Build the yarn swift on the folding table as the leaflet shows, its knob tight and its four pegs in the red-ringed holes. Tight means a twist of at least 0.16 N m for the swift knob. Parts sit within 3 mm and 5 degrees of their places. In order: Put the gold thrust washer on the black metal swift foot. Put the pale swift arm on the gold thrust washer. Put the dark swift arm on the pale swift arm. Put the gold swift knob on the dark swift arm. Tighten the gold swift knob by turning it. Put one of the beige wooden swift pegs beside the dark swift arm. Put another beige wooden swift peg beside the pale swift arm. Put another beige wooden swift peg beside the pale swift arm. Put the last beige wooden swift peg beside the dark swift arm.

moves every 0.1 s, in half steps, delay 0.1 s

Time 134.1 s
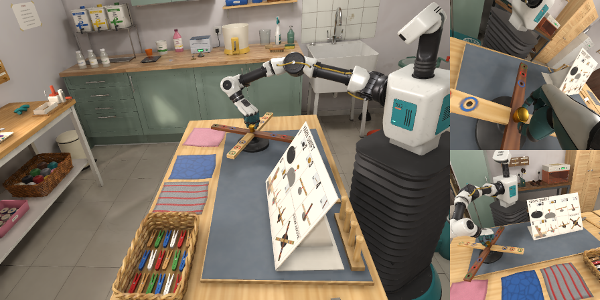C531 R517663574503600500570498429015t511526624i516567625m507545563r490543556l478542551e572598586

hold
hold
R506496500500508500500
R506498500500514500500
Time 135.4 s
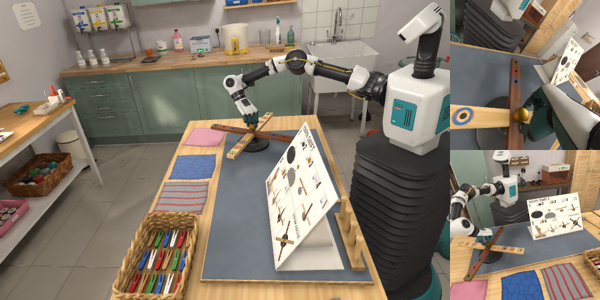C531 R517663574502600499557498418014t511527624i515566625m507545563r490543556l478542551e575597591

hold
Rt509515496i502487496
R507496501501504499500t501503500i500498500
R508498503t500498500i500502500
Rt500496500i500504500
Rt501492500i500507500m500499502r500499501l500499501
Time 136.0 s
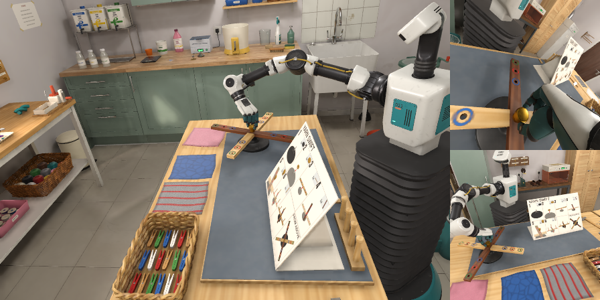C531 R518663574503600499556498417018t510525624i514569626m507545563r490543556l478542551e575597591

Rt503491500i500509500m500499505r500499502l501497503
Rt503494500i500505500m500499506r500498506l501498506
Rt503498500m499500506r500499504l501499504
Rt502501500m499500506
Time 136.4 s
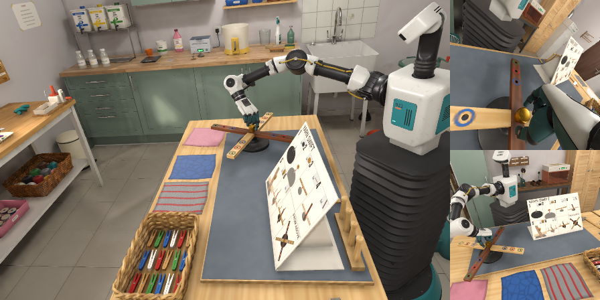C531 R518663574503600499556498417029t513516624i514577626m507544567r490541558l478540554e575597591

Rm500500505r501498503l500500502
hold
Rr500499503
R504488499l500500502
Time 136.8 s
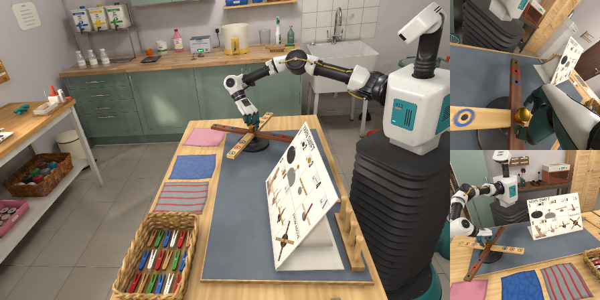C531 R518663574503600500556498417028t514517624i515577625m506544573r491539563l478540557e575597591

R504472499r500501502
R504454499t500505500i500494500r500501502l501499502
R503446497
R503450497
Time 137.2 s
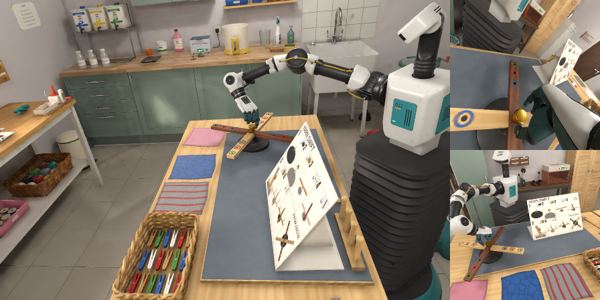C531 R518659574503600499556498417027t515518624i515575626m507544574r490540565l478539559e576595592

R504470499t501501500i501497500
Rt501508499i501490498m500500499r500500499l500501498
Rt500501500i500497500m500500501r499500500l500501500
Ri500502500r500500501
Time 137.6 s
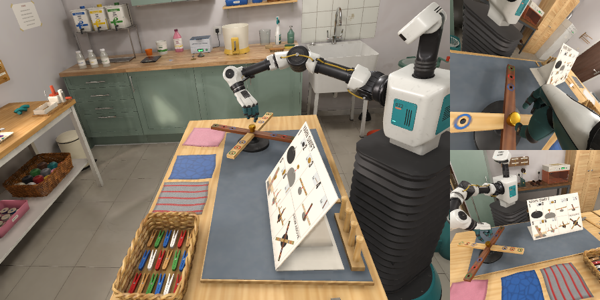C531 R518653574503600499556498417018t515523624i515568625m507544574r490540566l479539559e576593591

R504496499r500500501l500500501
Ri500503500 B500503499
B501509495
R507494496501500501500 B501516491
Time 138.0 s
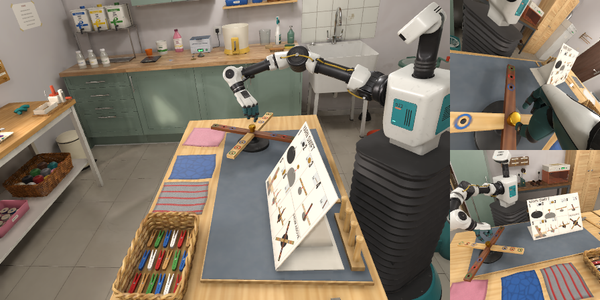C531 R518653574503600499555498417019t515523624i515570625m507544575r490540566l479540560e576593591

B502524488
B503531484
B504539480
B504545477
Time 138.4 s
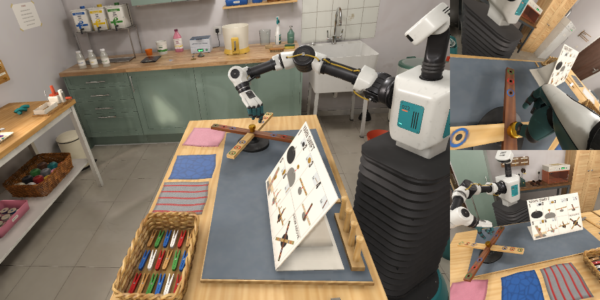C531 R524653571502600500552499415019t515523624i515570625m507544575r490540566l479539560e584593586

B504549474
B505555471
B506560469
B507564467
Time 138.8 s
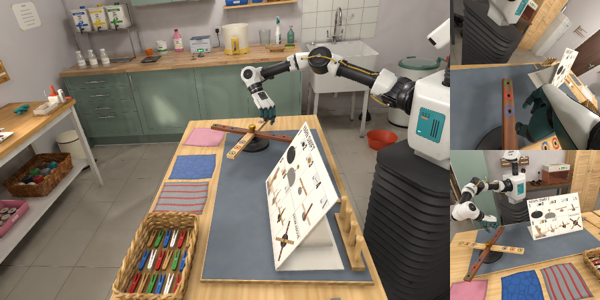C531 R538653562502600500546498411019t515523624i515570625m507544575r490540566l479539560e598593573

B507566465
B507568464
B508570463
R503498499 B508571463
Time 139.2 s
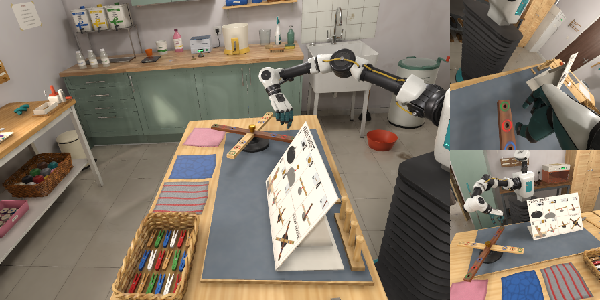C531 R555653549502600499536499407019t515523624i515570625m507544575r490540566l479539560e616593553

B507571463
B507570463
B507568464
B507567465
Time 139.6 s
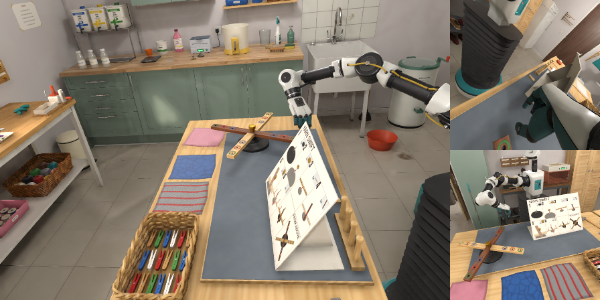C531 R574653531502600499524499403019t515523624i515570625m507544575r490540566l479539560e636593525

B507563467
B506557470
B505554472
B504547475
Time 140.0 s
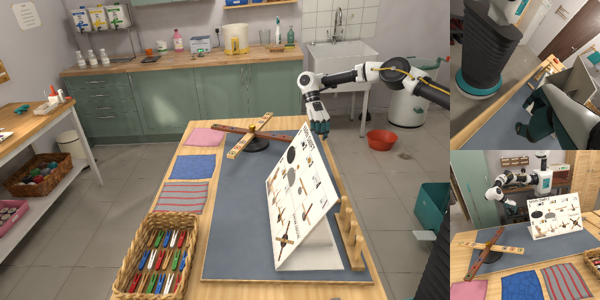C531 R585653518502600499515499401019t515523624i515570625m507544575r490540566l479539560e645593509

B504542478
B503536481
B502530485
B502522489
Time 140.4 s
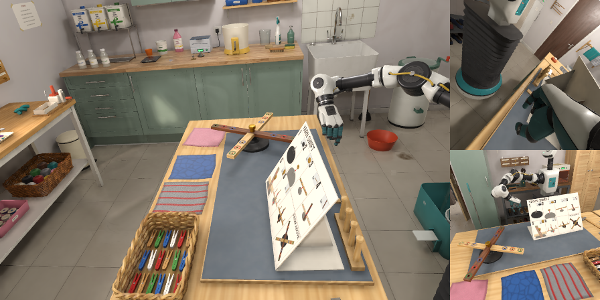C531 R593653507502600499508499400019t515523624i515570625m507544575r490540566l479539560e653594493

B502515492
hold
hold
hold
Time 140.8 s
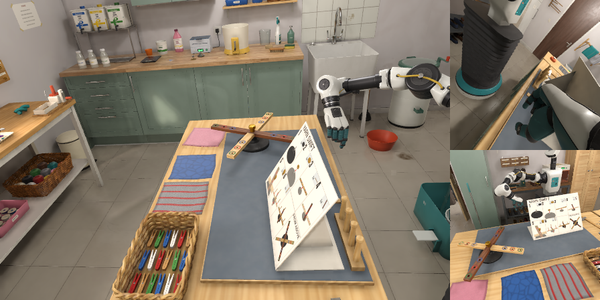C531 R596653502502600499506499400019t515523624i515570625m507544575r490540566l479539560e655594488

hold
hold
hold
hold
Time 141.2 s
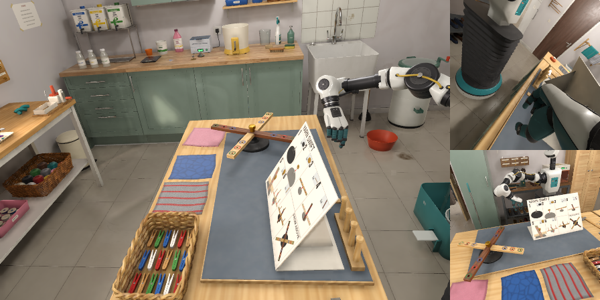C531 R596653503502600499506498400019t515523624i515570625m507544575r490540566l479539560e655593488

hold
hold
R503496497 E512500
E538500
